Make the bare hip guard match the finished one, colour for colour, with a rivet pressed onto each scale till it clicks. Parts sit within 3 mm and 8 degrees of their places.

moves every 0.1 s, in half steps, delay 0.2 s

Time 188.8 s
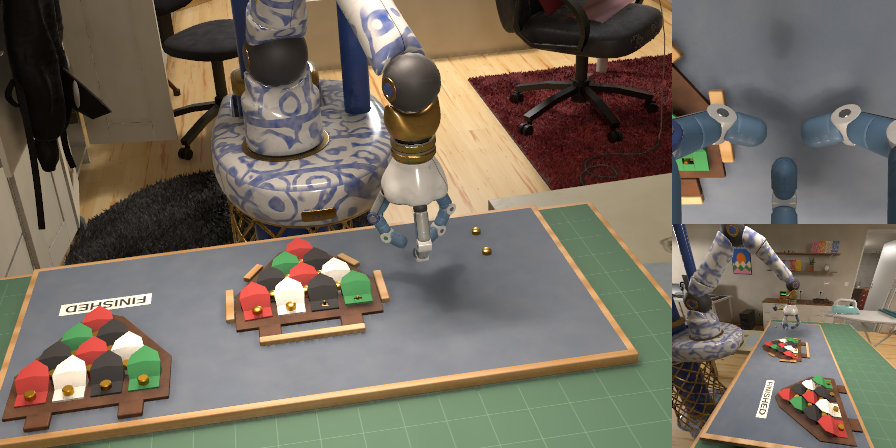C529 R519664519499600503592502460026t500479633i518510632m482511632e484554572

R579522534
R563526529497500499500
R539524516
R520520508
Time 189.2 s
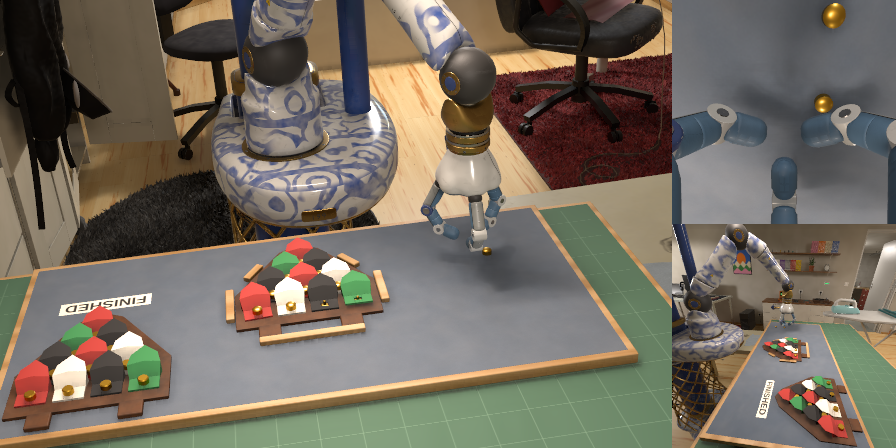C529 R538668528500600501592501461026t500479633i518510632m482511632e493556574

R507512502
hold
hold
hold
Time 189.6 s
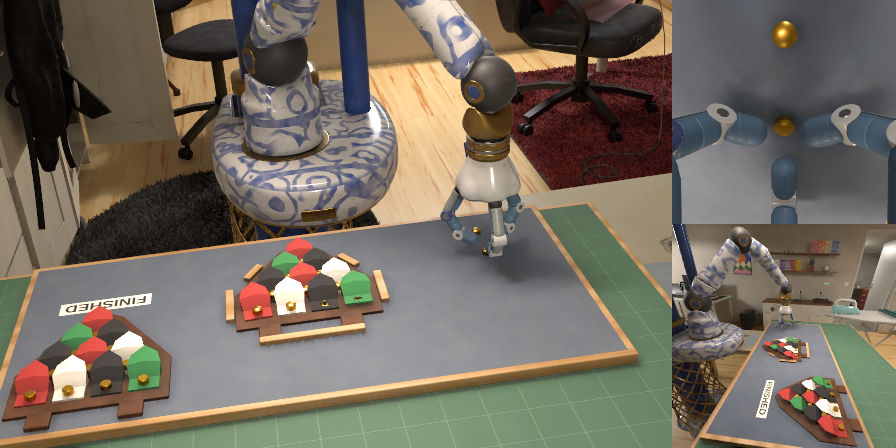C529 R544672530500600501592501460026t500479633i518510632m482511632e498558573

R499512503t500505500i496498500m505497500
R499524504i491495500m508495500
R499522504t500505500i496498500m504497500
R499512503t500504500i496498500m504497500
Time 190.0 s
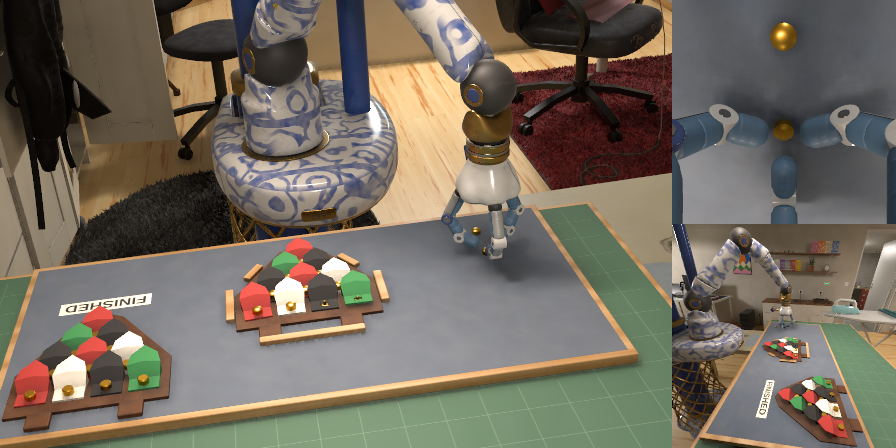C529 R544674530500600501592500460018t500483633i515509633m486508633e498559572

R498504501t500504500i497498500m503498500
Rt500504500
Rt500503498i495497497m505497497
Rt500509492i486492488m514492488
R500502500t500514488i481489481m519489481
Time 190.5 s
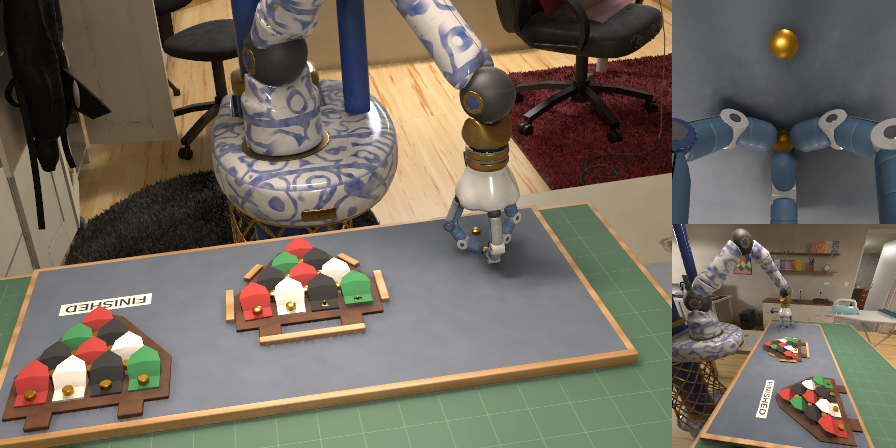C529 R544676531500600500592500460011t500486633i512507633m489506633e499559572

R500492500t500512491i483490485m517490485
R497478499t500511492m516491486
R490462495i484491486
R477452489
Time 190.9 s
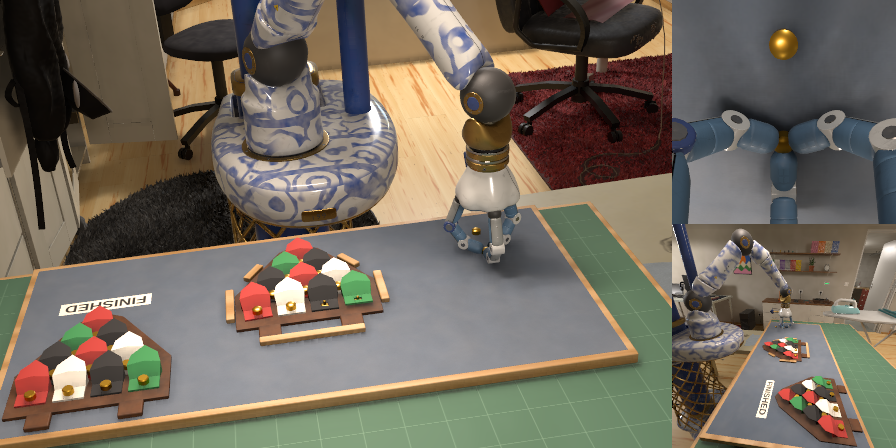C529 R544675531500600501592500460008t500487631i510506632m490506632e498559572

R450458477503500501500i484491487m516491487e470480512
R424468463504500501500
R410478455504500501500
R403486453504500501500
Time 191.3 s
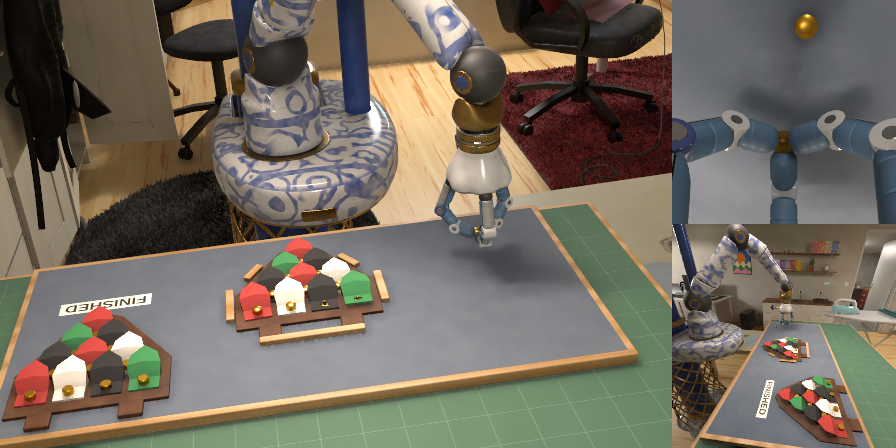C529 R536666527500600501592501460008t500487631i510506632m490506632e491555575

R404492455504500501500t500510493i485491487m515492487
R404494455504500501500
R403498453505500502500
R403502453505500502500m515492488
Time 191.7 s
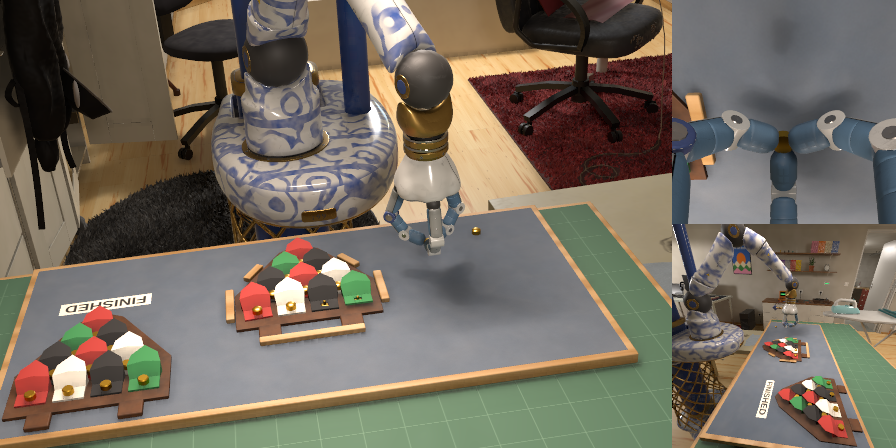C529 R516663517500600505592502460008t500487632i510506632m490506632e482554571

R404506455505500502500
R407510456504500501500
R419512460503500501500
R434516468503500501500
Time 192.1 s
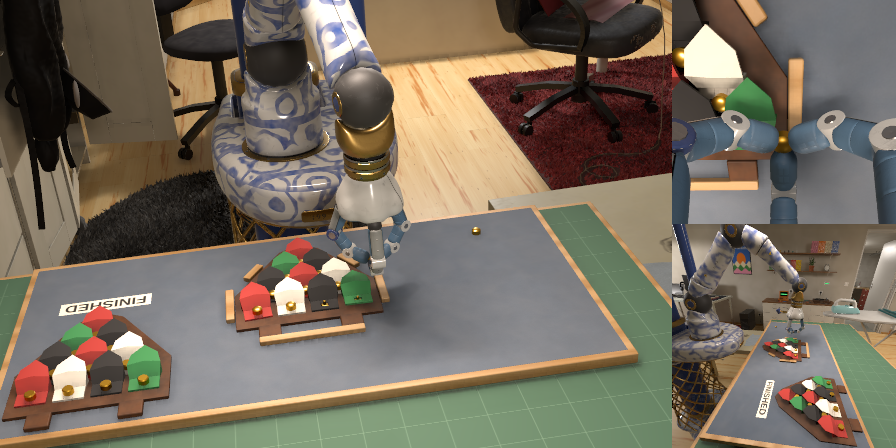C529 R496664508499600509592504461008t500487632i510506632m490506632e474557565

R457516481
R478516491
R492510496
R499504498
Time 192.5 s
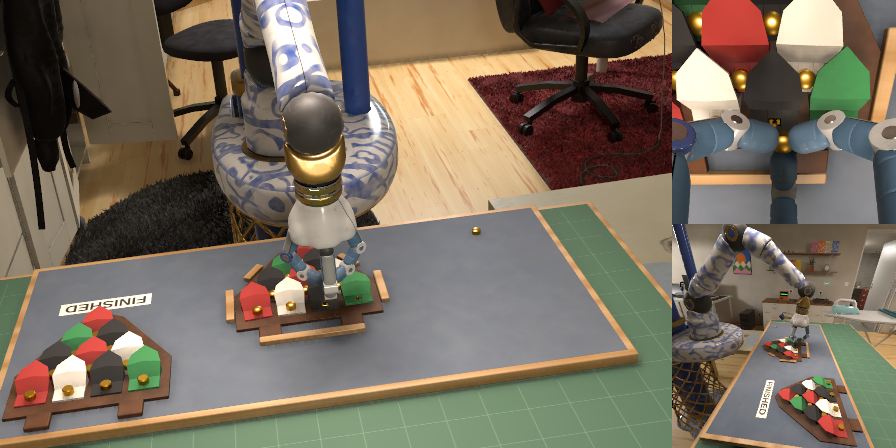C529 R485667502499599511592505461008t500487632i510506632m490506632e471560562

hold
hold
R501512502
R501522502
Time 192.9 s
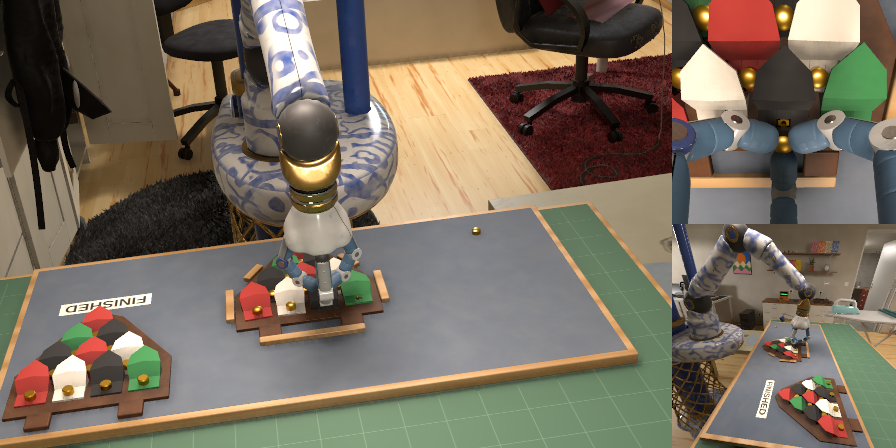C529 R484668501499599510592505461008t500487632i510506632m490506632e470561561

R501520502
R501512502
R501510502
R500508500
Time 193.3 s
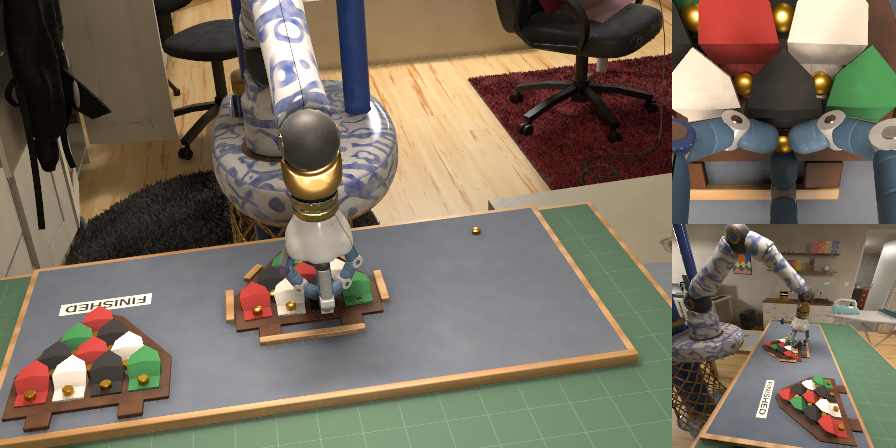C529 R484672502499599510592505461008t500487632i510506632m490506632e471562560

hold
R500502500
R500500500
hold
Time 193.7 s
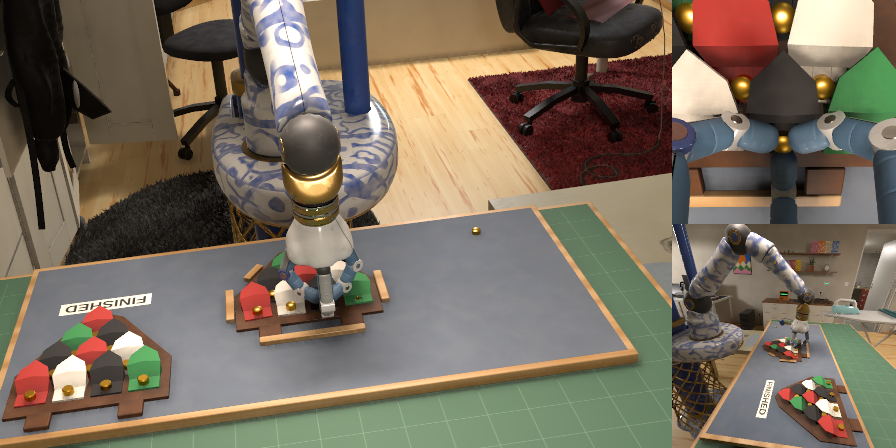C529 R484673502499599510592505461008t500487632i510506632m490506632e471562559

hold
hold
Rt500507495i489493491m512494491
R499498498t500502498i496498497m504498497
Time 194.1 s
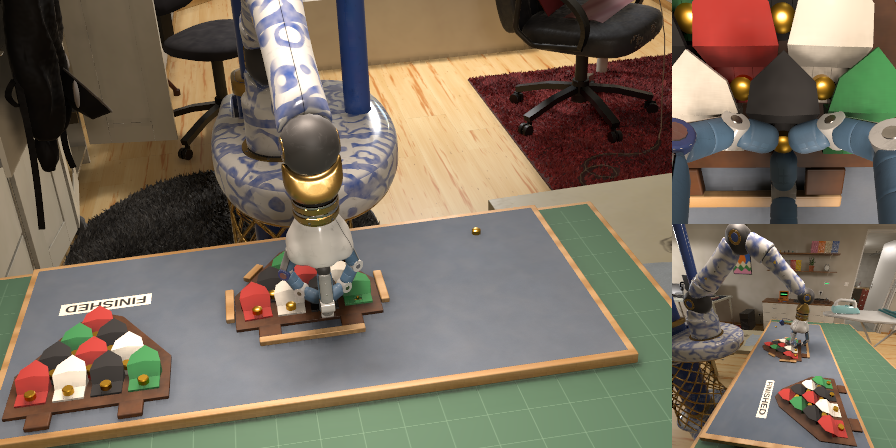C529 R484673502499599510592505461008t500487632i510506632m490506632e471562559

R501496496t500499500i501500500m499500500
R501494496t500499500i501501500m499501500
R501486496t500498500i501501500m498501500
R504478501t500497500i503502500m497502500
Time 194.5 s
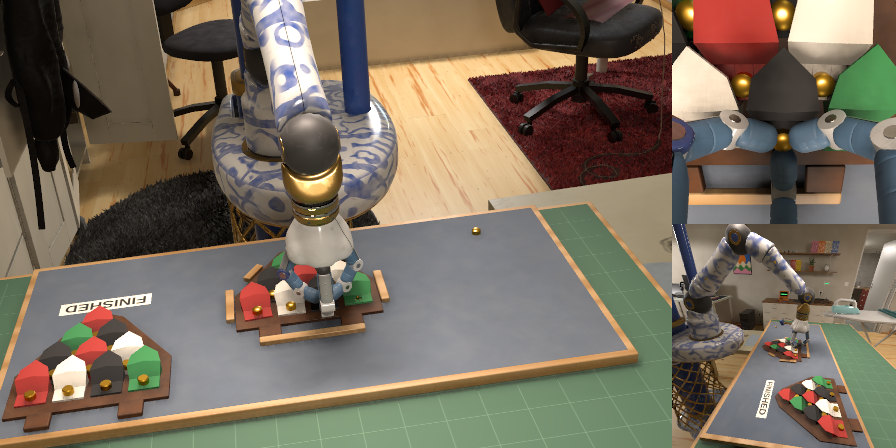C529 R484673501499599510592505461010t500486632i512506632m490506632e471563559

R517470513t500494500i506504500m493504500
R538466529t500495501m494504501
R560470547497500499500
R577480558496500499500i502501501
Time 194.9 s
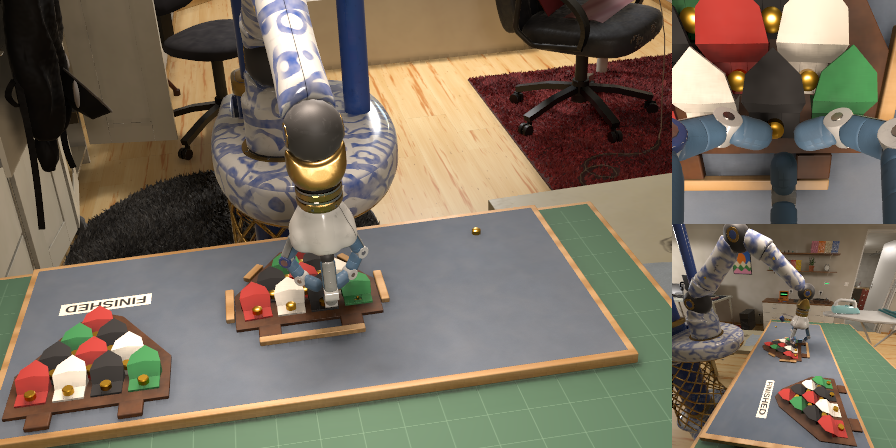C529 R486668503499600510592505461019t500481632i515509632m485508632e471561561

R583488564496500499500
R588492567496500499500
R589494569
R589498569497500499500
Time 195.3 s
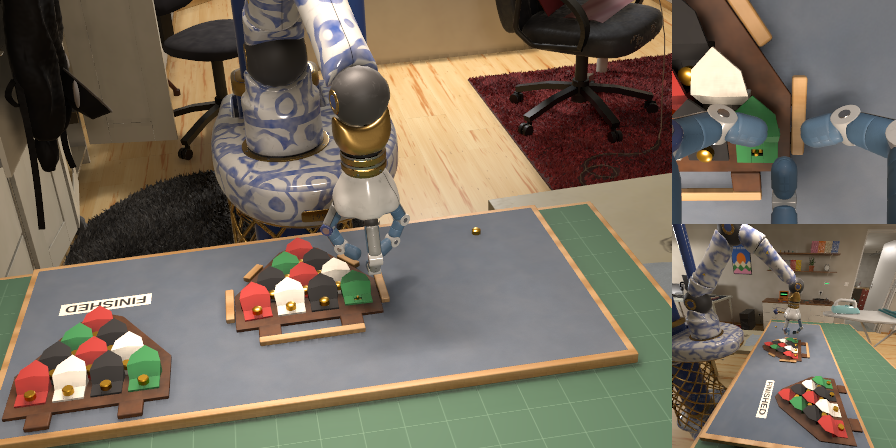C529 R502664515499600507592503460025t500479633i518511633m482510632e476554570

R589502569497500499500
R589506569496500499500
R589510569
R584516566497500499500
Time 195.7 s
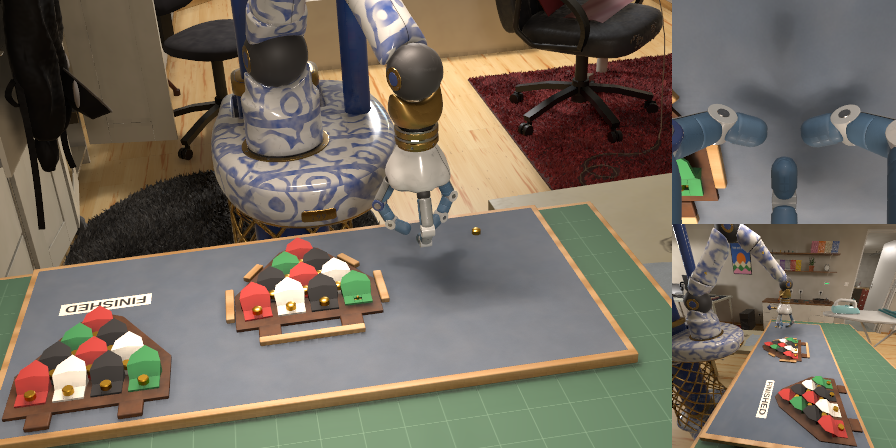C529 R524664531499600503592502460025t500479633i518511633m482510632e485550579

R574522557497500499500
R561526549497500499500
R540526531497500499500
R520522514
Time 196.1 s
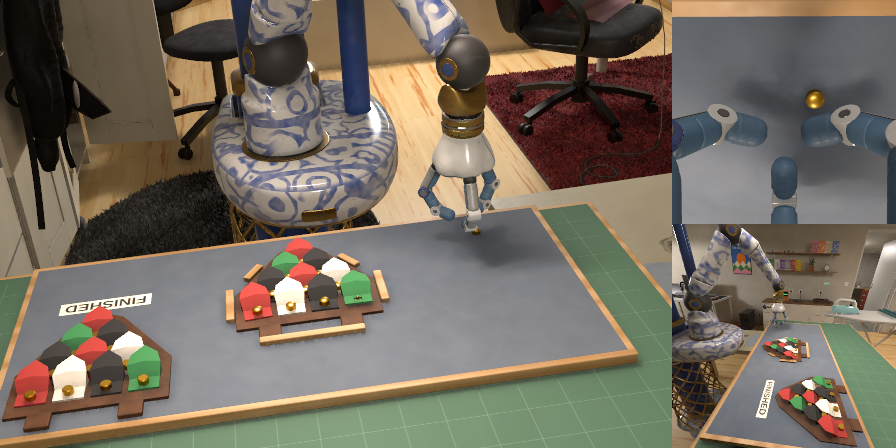C529 R538668543499600501592501460025t500479633i518511633m482510632e492551582

R506514506
hold
hold
hold
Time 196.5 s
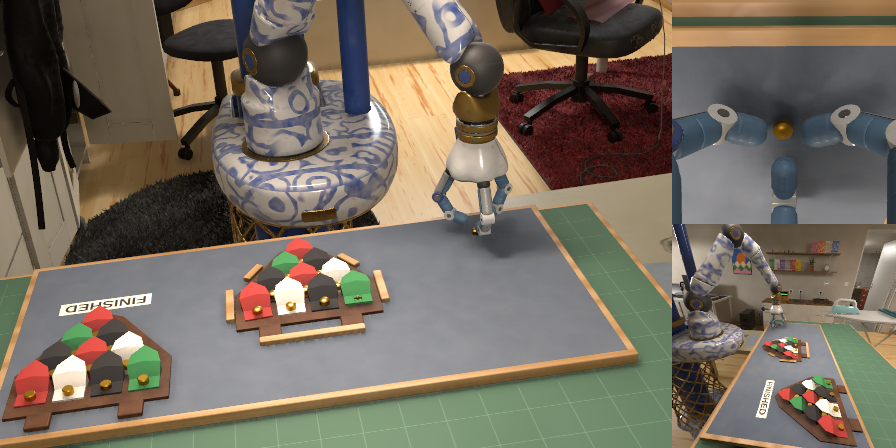C529 R542672546500600500592500460025t500479633i518511633m482510632e496552582

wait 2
R499514498t500506500i496497500m504497500
R499526498
R499522498t500505500i495497500m504497500
R500512500t500504500i495497500m504498500
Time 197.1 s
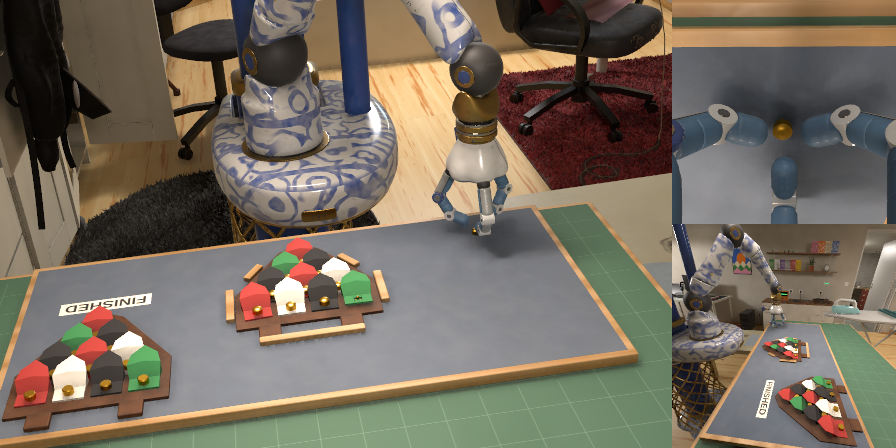C529 R542674546500600500592500460020t500482633i516509633m484509633e497553580

Rt500504500i495498500m504498500
Rt500502498i495497497m505498497
Rt500510492i486492488m514492488
Rt500516487i479488479m521488480
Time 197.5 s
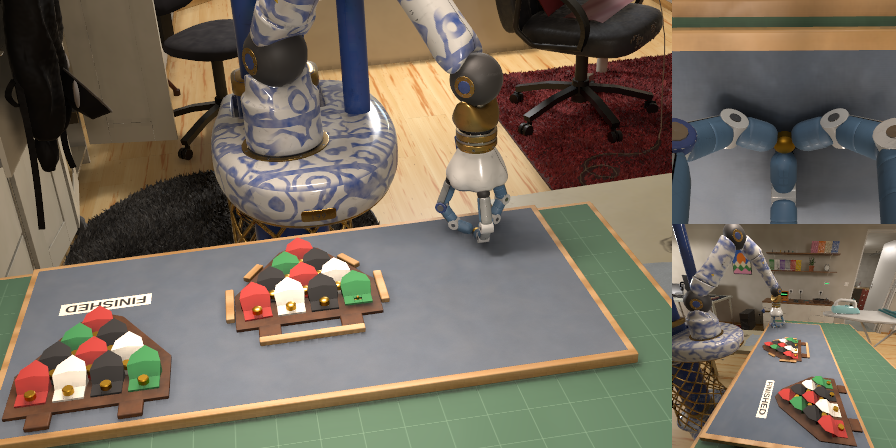C529 R542676546500600500592500460011t500487633i512507633m488507633e498554580

R497500499t500515489i480489482m520489482
R497490499t500514490m519489483
R497476499i481489483
R488458489t500513490m518489484
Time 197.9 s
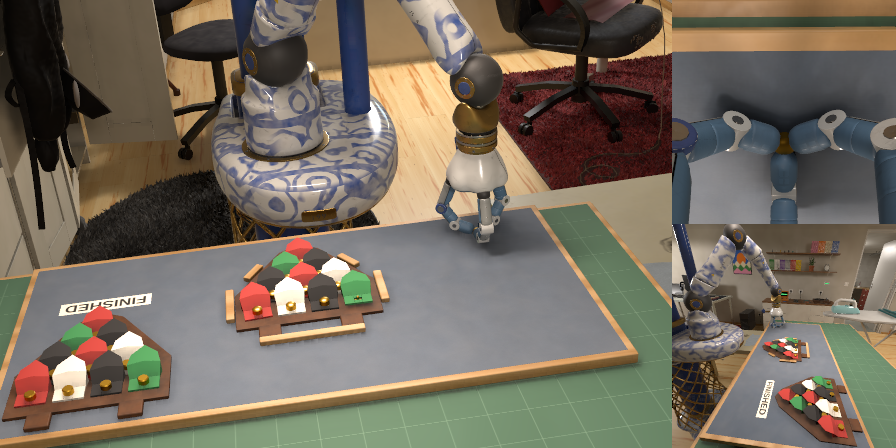C529 R542676546500600500592500460008t500488631i511506631m489506631e497554580

R473450476502500499500t500512491i482489485m518490485
R448456454504500501500i483490485m517490485
R429468434505500502500i484490486m517491486
R417480425507500502500t500511492m516491487
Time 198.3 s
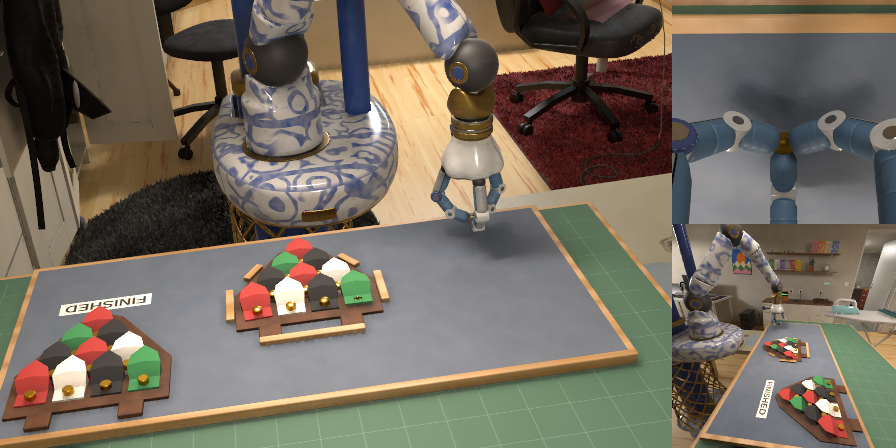C529 R539669543500600500592500460008t500488631i510506631m489506631e493551582

R415488424i485490487
R412496422504500501500t500510492i485491487
R414500422504500501500m515492488
R414504422505500502500t500510493
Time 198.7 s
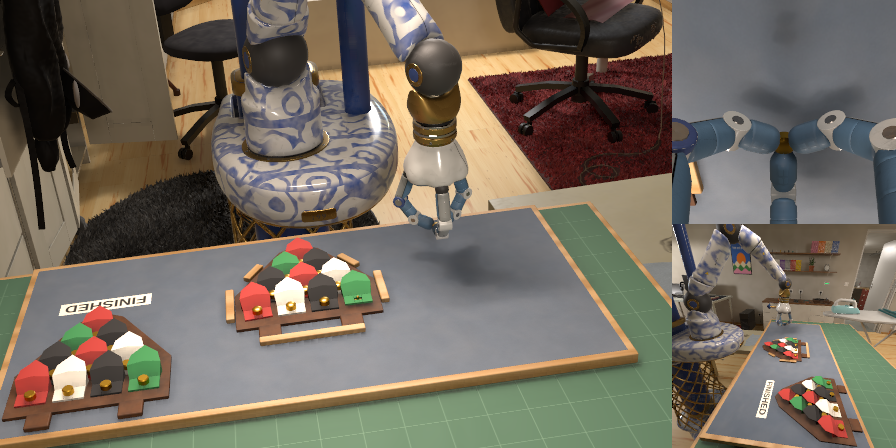C529 R521663526500600505592502460008t500488631i511506632m489506631e483552575

R417506425505500502500
R424512433504500501500
R436516442
R457518462503500501500i486491488
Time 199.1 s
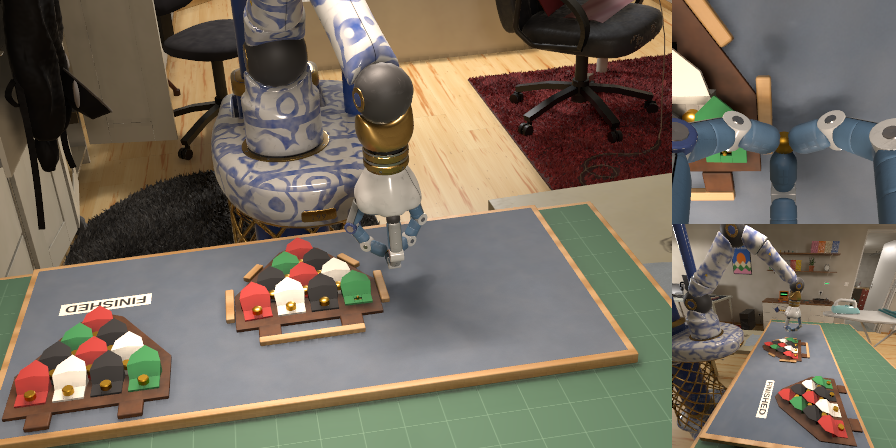C529 R503664510499600509592505461008t500488631i510506632m489506631e477557566

R478518480
R491512492
hold
hold
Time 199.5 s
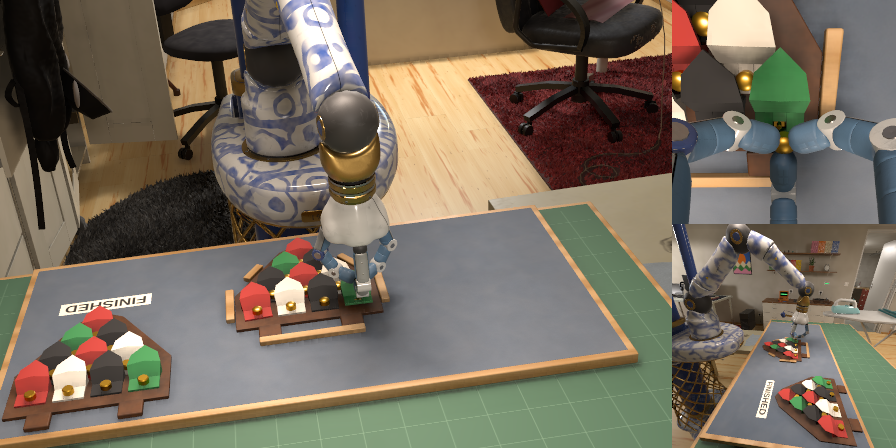C529 R495668503499599511592506461008t500488631i511506632m489506631e475561561

hold
R500512500
R499522503
R501522502
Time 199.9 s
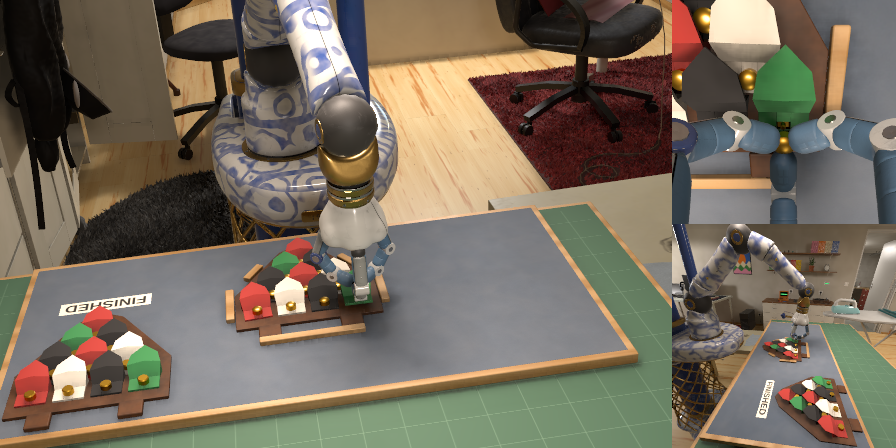C529 R495668503499599511592506461008t500488631i511506632m489506631e475562560

R500514500
R500508500
R500506500
R500504500
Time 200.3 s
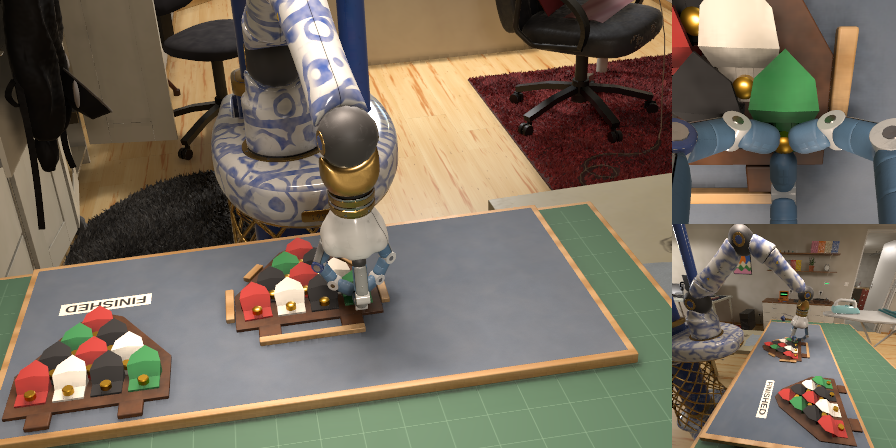C529 R495672503498599511592506461008t500488631i511506632m489506631e475563559

hold
hold
Rt500507495i489493492m511494492
R499498498t500503498i496497497m504498497
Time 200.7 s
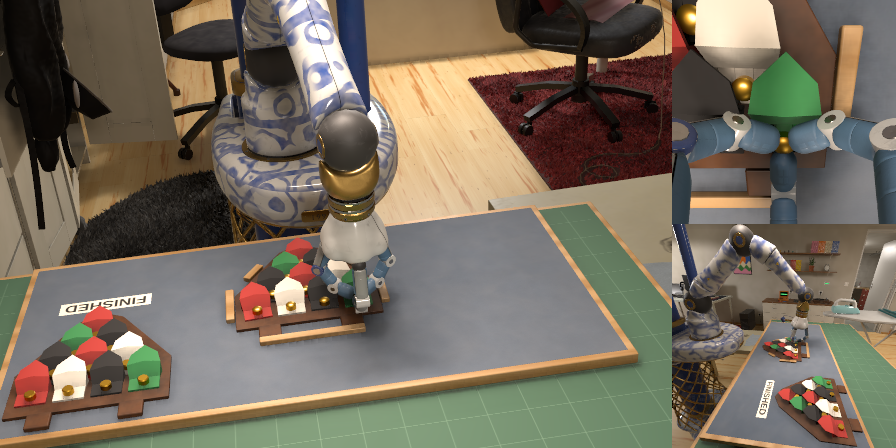C529 R495673503499599511592506461008t500488631i511506632m489506631e475563559

R501498496t500499500i501500500m499500500
R500496494t500499500i501501500m499501500
R501490497496500499500t500498500i501502500m498501500
R500486500491500499500t500497500i502502500m497502501
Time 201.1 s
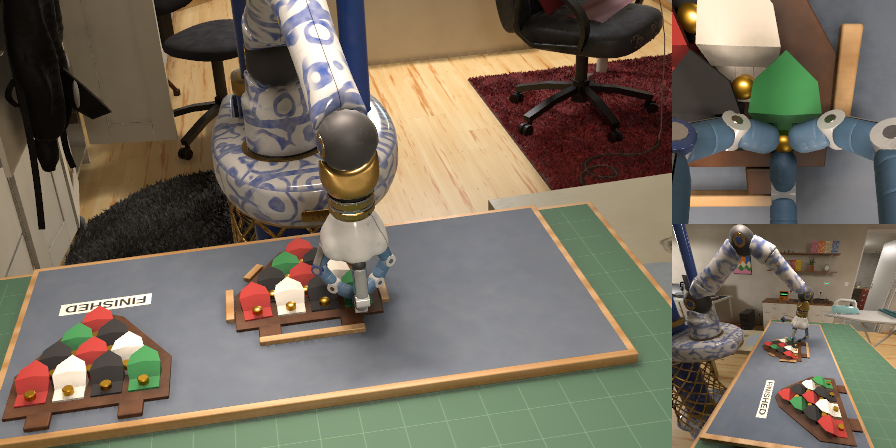C529 R495673503499599511592506461009t500487632i511506632m489506631e475563559

R499486504487500498500t500497500m497502500
R500490506485500499500i503501500
R501494504489500499500t500498500m498501500
R501496502496500499500m499501501
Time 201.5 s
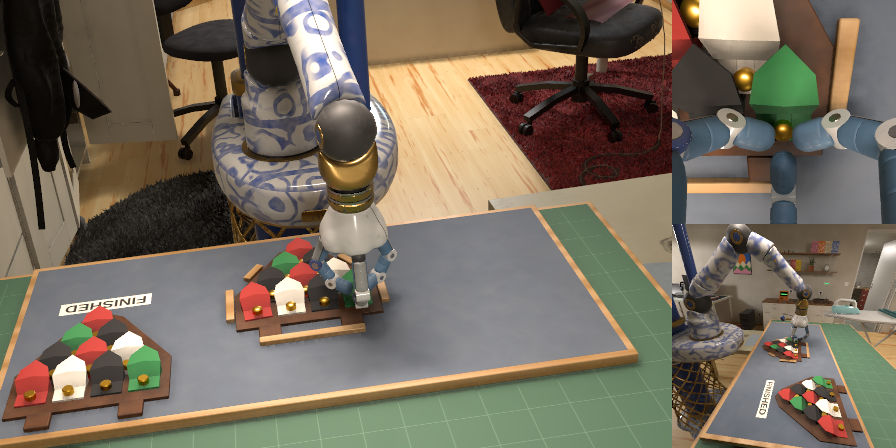C529 R495671503500600504592502461016t500484632i513508632m486508632e475559563

Rt500499501
hold
Rt500503501i498499501m502499501
R500502500t500505500i496498500m504498500
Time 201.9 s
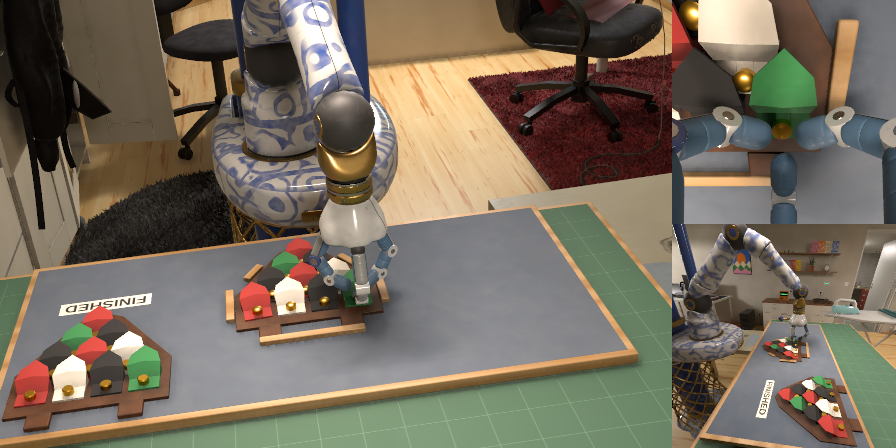C529 R495670503500600500592500461019t500482632i515508632m485509632e475558564

Rt500505500i496498500
Rt500505500i496498500m505497500
R500502500t500504500i496498500
R500508500t500505500i496498500m504497500
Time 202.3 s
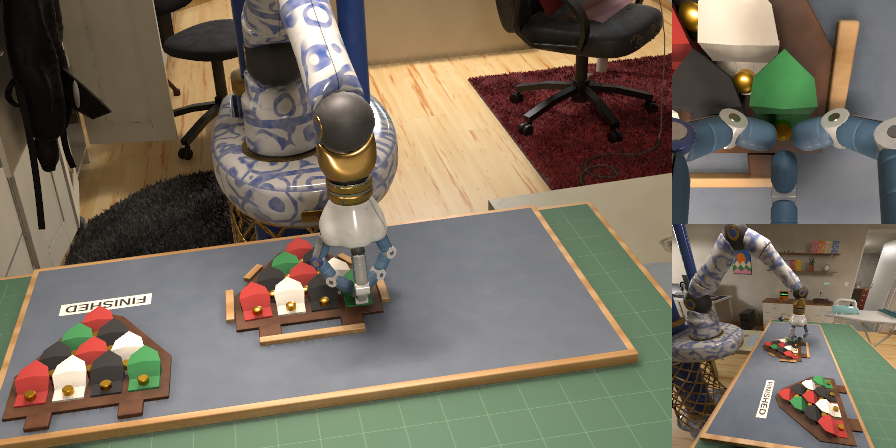C529 R495670503500600500592500461011t500487633i512507632m488507632e475558564

R500516500t500505500i496498500m505497500
R498520501t500505500i496498500m505497500
R500522500i496498500
hold
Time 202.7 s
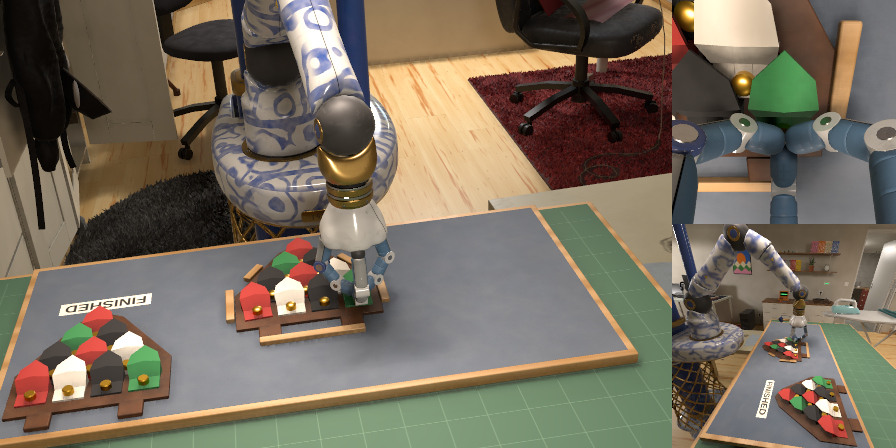C529 R495671503500600500592500461001t500493632i508505632m492504633e475559563

R501518502t500503498i494497496m506497496
R501508502t500511492i484491487m516491487
R496498501t500517485i477487476m523487475
R476488498t500518484i476486474m525486473
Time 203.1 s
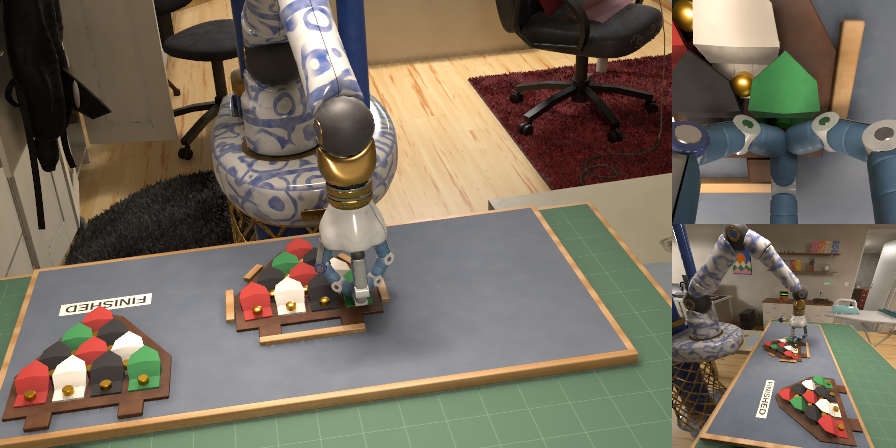C529 R495672503500600500592500461000t500494631i507504632m493504632e475559563

R456484496t500518484m524486474
R447492495
R449502494
R467510496
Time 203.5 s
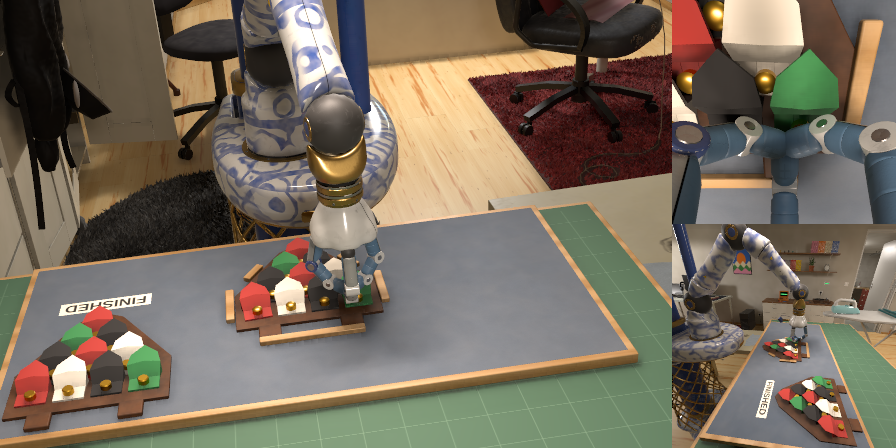C529 R489670502500600500592500461000t500495631i506504631m494504631e471558564

R487516498
R499520498
R502518499t500517486i478487477m522487477
R500518500t500518485i477486475m524486475
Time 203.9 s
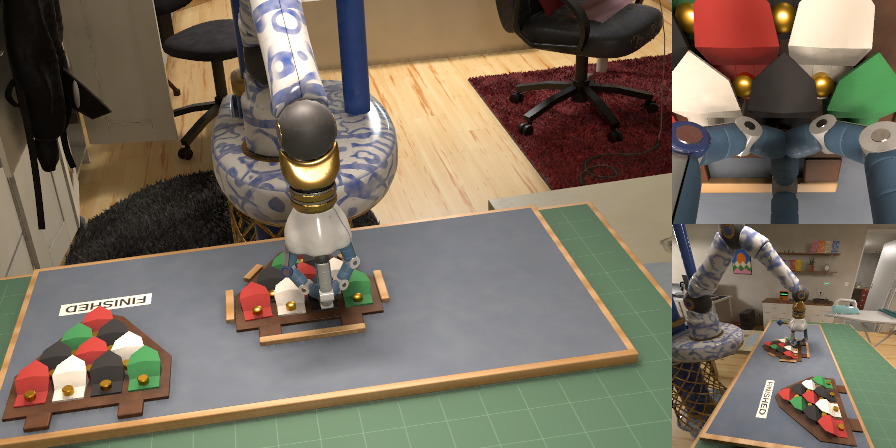C529 R484672502500600500592500461000t500495631i506504631m494504631e469558563

hold
R500506500
R497494499
R478488497m524486474
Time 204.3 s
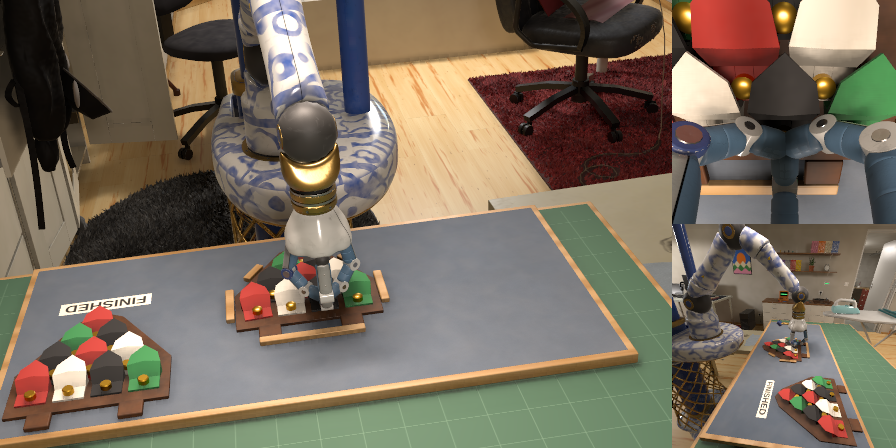C529 R484672502500600500592500461000t500495631i506504631m494504631e470558563

R458484495t500518484i477486474
R447492495
R449502494
R467510496
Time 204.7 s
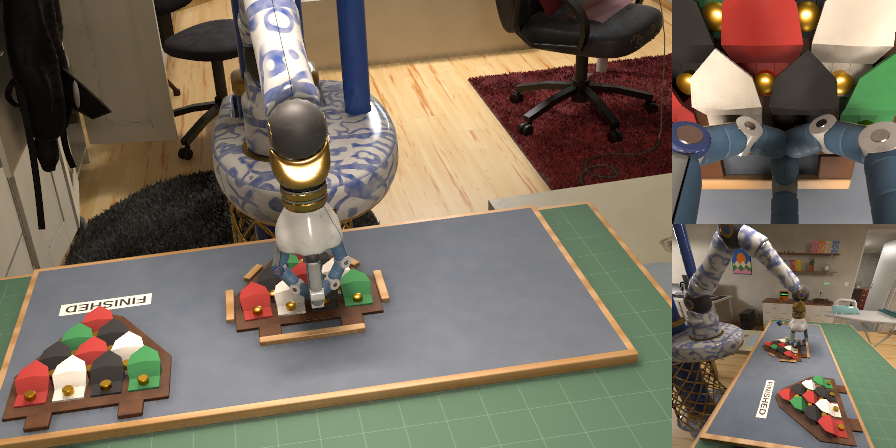C529 R478670501500600500592500461000t500495631i506504631m495504631e466558564

R487516498
R498520501
R500520500t500515487i480488479m521488479
Rt500518484i477486474m524486474
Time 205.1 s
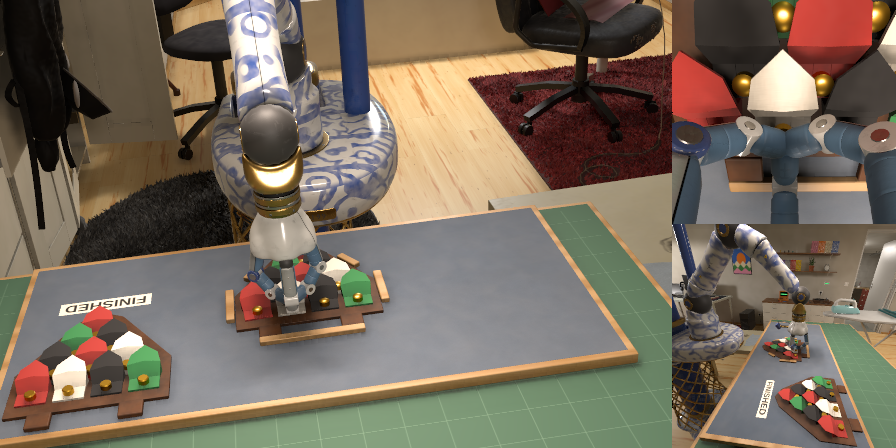C529 R472672500500600500592500461000t500495631i506504631m495504631e464559563

R500516500
R500506500
R497494499
R478488497
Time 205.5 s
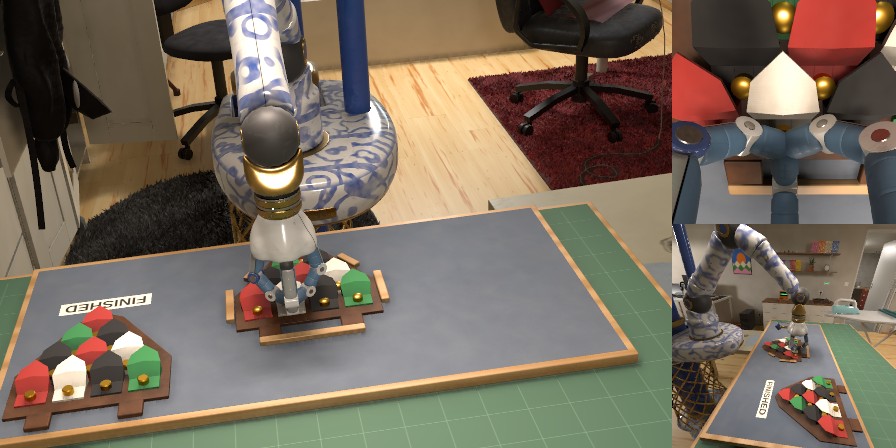C529 R473672500500600500592500461000t500495631i506504631m495504631e464559563

R458486495
R446492495
R447500495
R467510496
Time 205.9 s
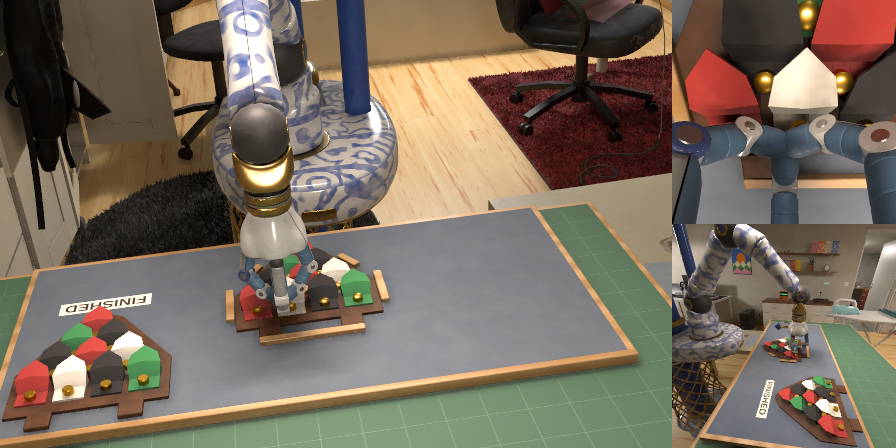C529 R467670500500600500592500461000t500495631i506504631m495504631e461558564

R489518498
R500520500
R500518500
R500520500
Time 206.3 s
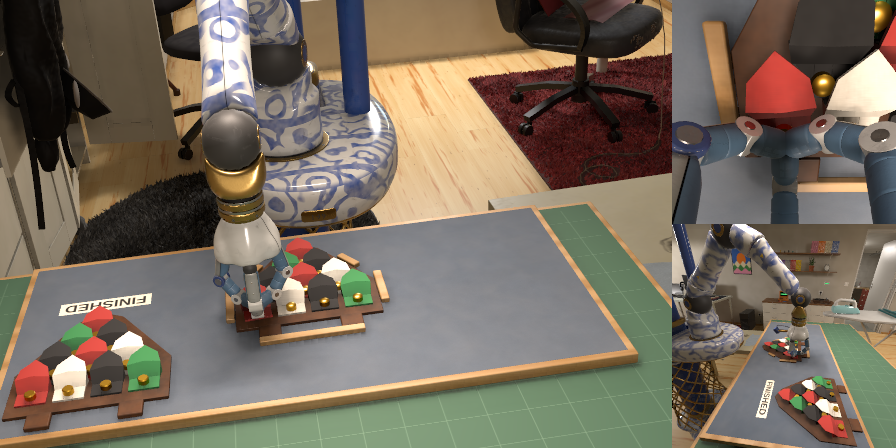C529 R461672499500600500592500461000t500495631i506504631m495504631e459559563

R500516500
R500506500
R502494499
R504484499
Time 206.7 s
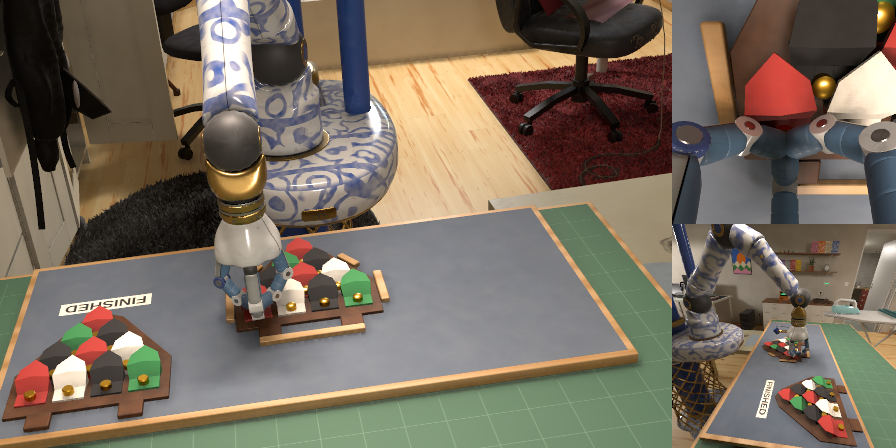C529 R461672499500600500592500461000t500495631i506504631m495504631e459559563

R511476501
R530472500e521486512
R552468499
R568464500
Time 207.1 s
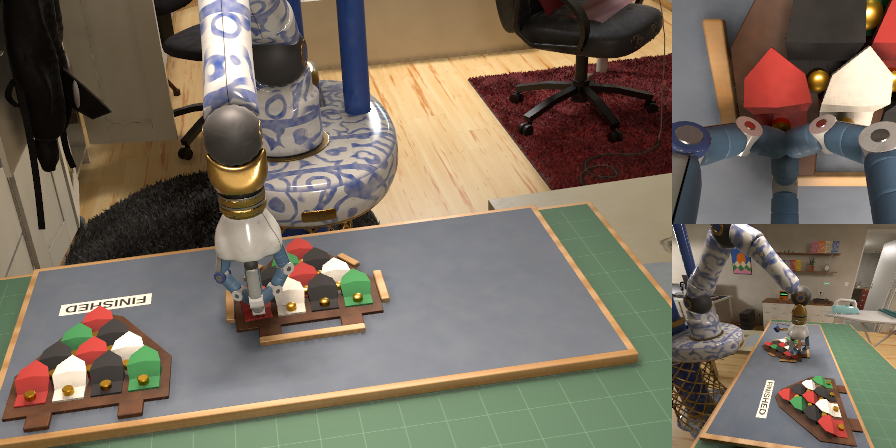C529 R463669499500600500592500461000t500495631i506504631m495504631e461558565

R566466501
R551474501
R534484499t500517486i478487477m523486476
R515492499t500513489i482490482m518489482
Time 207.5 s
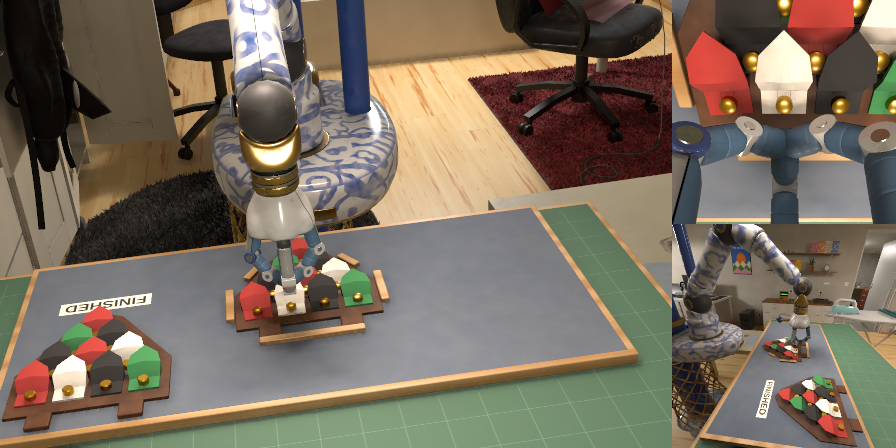C529 R475662499500600500592500461000t500495631i506504631m495504631e467555567

R504498501t500509492i487492487m514492487
Rt500505495i491496492m509495492
R500500500t500501499i497499497m504499497
R500498500t500498500i500501499m500501499
R500494506t500491505i507505505m493505505
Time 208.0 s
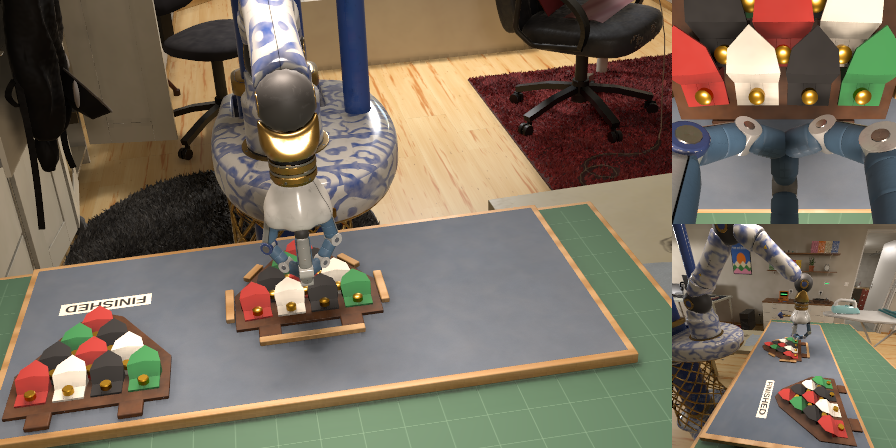C529 R478660499500600500592500461000t500494631i506504631m494504632e467555567

R498488513t500472514i523514513m477514513
R496476527t500462514i533519514m467520514
R495464540t500468508i529516509m471517509
R493450555t500483502i517509503m483509503
